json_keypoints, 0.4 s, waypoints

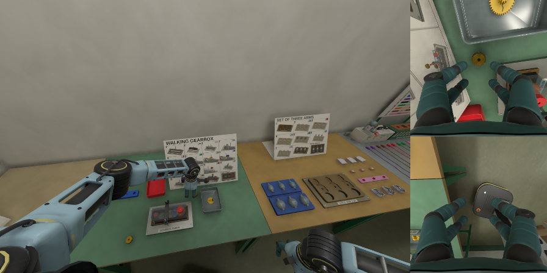R 261 -256 128, -1 0 -100, -95 -32 0, 41, tips 19 -29 131, 19 28 131, -19 28 131, -19 -29 131. L 492 166 47, -2 6 -100, -99 -17 1, 38, tips 19 27 131, 19 -27 131, -19 -27 131, -19 27 131. Base. Camera 136 16 779, 74 15 -66, 20 -98 0
{"right": {"points": [261.8, -255.7, 248.4, 290.2, -245.8, 128.3, 232.2, -265.4, 128.6], "thumb": [18.8, -29.0, 131.3], "index": [18.6, 28.4, 130.8], "middle": [-18.6, 28.4, 131.2], "ring": [-18.6, -29.1, 130.6]}, "left": {"points": [494.2, 159.5, 166.9, 463.9, 161.4, 47.3, 520.6, 171.2, 46.9], "thumb": [18.7, 27.0, 131.3], "index": [18.6, -26.7, 131.2], "middle": [-18.6, -27.1, 130.9], "ring": [-18.6, 27.2, 130.8]}, "base": [0.0, 0.0, 0.000]}

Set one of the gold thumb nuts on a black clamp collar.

{"right": {"points": [262.3, -255.8, 248.3, 290.7, -245.9, 128.1, 232.4, -265.5, 128.5], "index": [18.6, 28.7, 130.9], "middle": [-18.6, 28.8, 131.2], "ring": [-18.6, -29.5, 130.6]}, "left": {"points": [493.4, 161.6, 136.5, 463.9, 162.7, 16.7, 520.2, 172.4, 16.5], "index": [18.6, -26.8, 131.1], "middle": [-18.6, -27.5, 130.8], "ring": [-18.6, 27.2, 130.7]}}
